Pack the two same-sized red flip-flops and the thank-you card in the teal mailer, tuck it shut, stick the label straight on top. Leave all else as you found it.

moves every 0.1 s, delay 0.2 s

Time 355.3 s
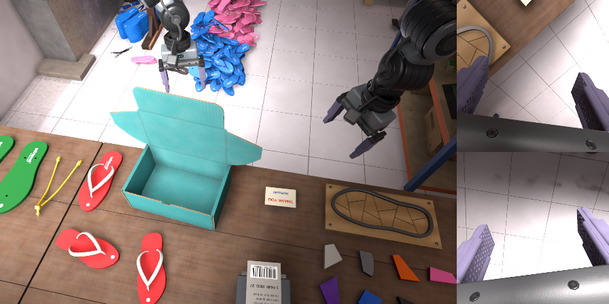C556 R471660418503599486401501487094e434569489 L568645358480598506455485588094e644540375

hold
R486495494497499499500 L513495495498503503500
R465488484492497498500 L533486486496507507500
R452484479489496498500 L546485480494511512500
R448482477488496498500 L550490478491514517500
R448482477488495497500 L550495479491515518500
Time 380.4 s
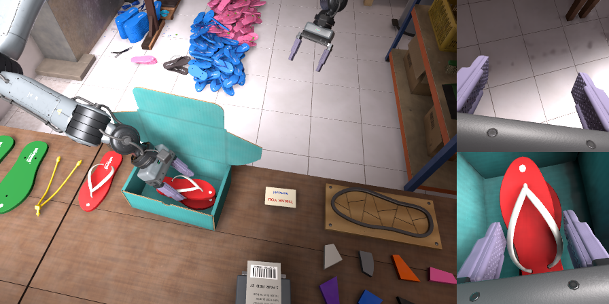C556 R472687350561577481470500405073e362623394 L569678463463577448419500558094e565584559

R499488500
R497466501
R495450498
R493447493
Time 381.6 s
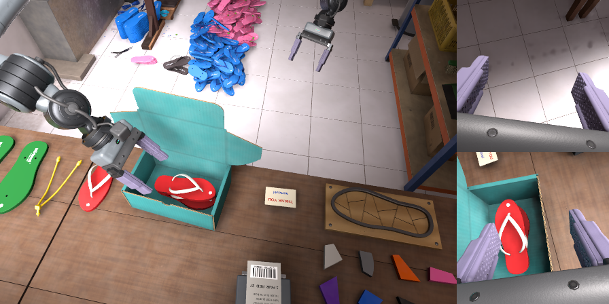C556 R461645335562576481471500404077e359605388 L568678462463577448419500558094e565584559

hold
hold
R500500500
R500500499
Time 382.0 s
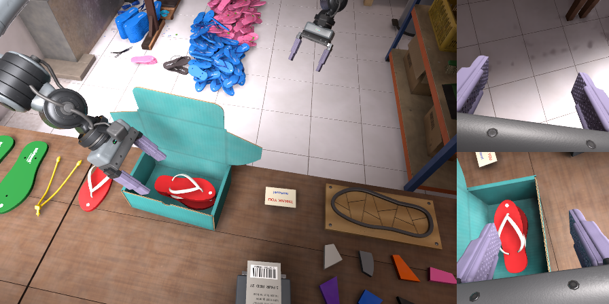C556 R461644335562577482471500404077e359605388 L569678463463577448419500558094e565584559

hold
hold
hold
B501501498
B502505493
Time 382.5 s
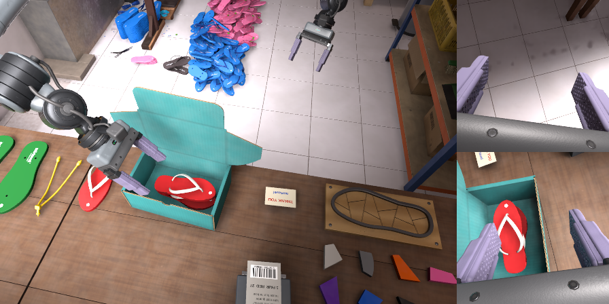C556 R461644334562577482471500404077e359605388 L569678462463577448419500558094e565584559

B503510485
B505515476
B508519468
B510523461
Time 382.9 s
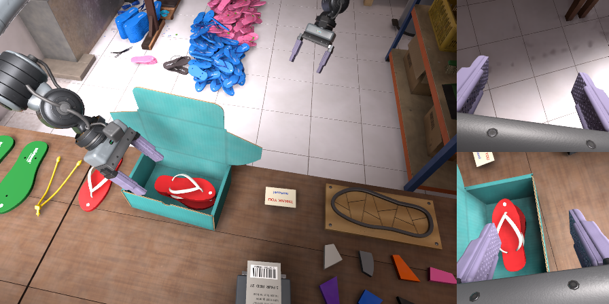C556 R459644334561577480469500405077e358605390 L569678460462577449420500560094e568584557

B511528454
B513532447
B515535442
B516538436
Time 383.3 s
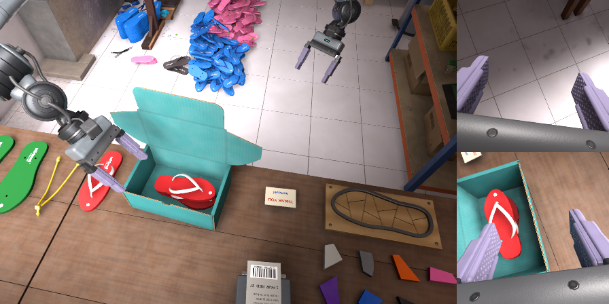C556 R448644336558577473458500409077e355605403 L572678448456577453428500569094e582584544

B517541432
B519543427
B520545424
B521547422
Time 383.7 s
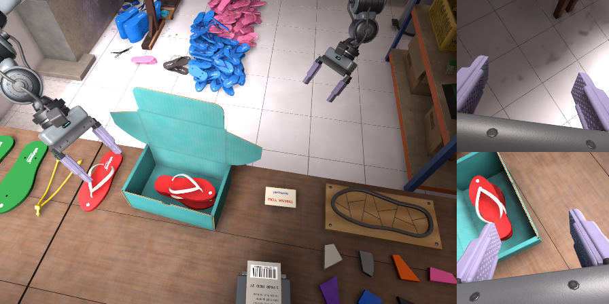C556 R430644341552577462441500419077e352605426 L574678427448577463442500582094e603584520

B521548420
B521548419
B522548419
B522547420
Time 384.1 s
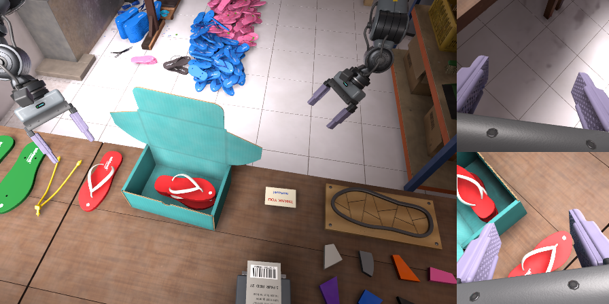C556 R411644353542577451424500435077e355605454 L571678402440577477464500593094e621584484

R500500499 B521547421
B520545423
B519543427
B517541431
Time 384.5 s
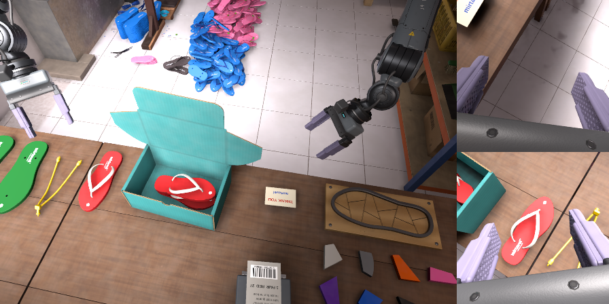C556 R394644369528576442410500456077e364605480 L561678377436577492488500599094e630584445

B516539436
B515535441
B513532447
B511528453
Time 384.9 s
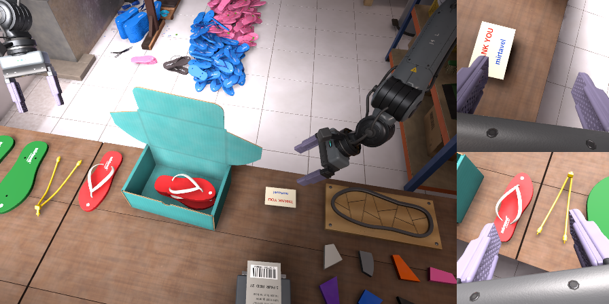C556 R383644386515577437403500477077e378605502 L548678358436577506510500600094e629584409

B510524460
B508519468
B506515475
B504510483
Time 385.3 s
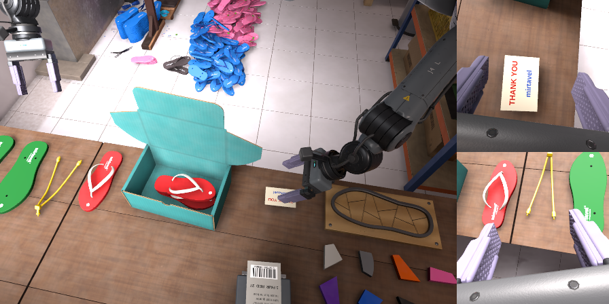C556 R378645399506577436400500491077e390605514 L537678347438577515524500597094e625584385

B502505491
hold
hold
hold
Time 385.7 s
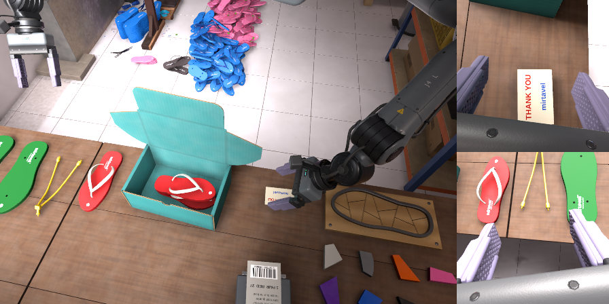C556 R376644404502577436400500497077e395605518 L532678343439577519530500596094e622584377

hold
hold
L509510503501494506488
L518521505503488512500
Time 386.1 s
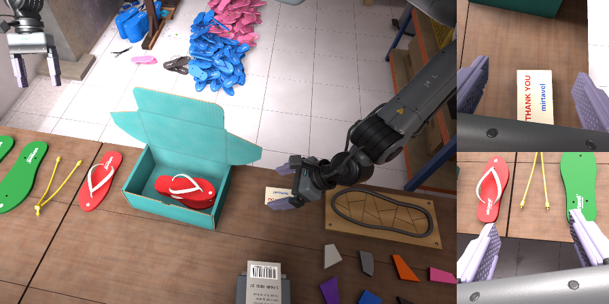C556 R376644404502577436400500497077e394605518 L532678343439577519529500596094e622584377

L519527507503488512500
L510527505502492509500
L497526502501496505500
L490524501500498502500
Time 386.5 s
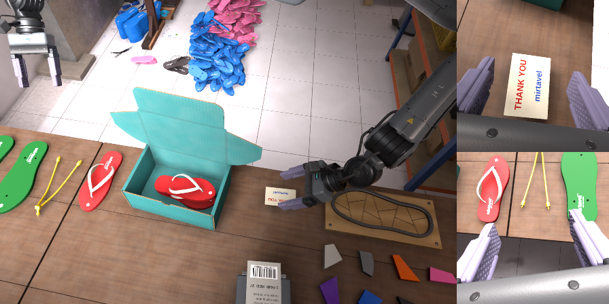C556 R376645405502577436400500497077e395605518 L538687345426567512516500599082e631592382

L493515501
hold
hold
hold
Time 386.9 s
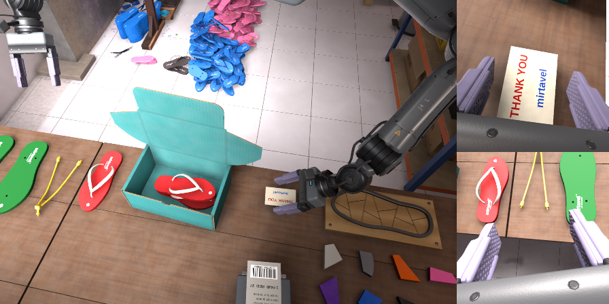C556 R376644404502577436400500497077e395605518 L535696346424564510513500599082e628598381

L499500500500500500497
L500500500
hold
hold
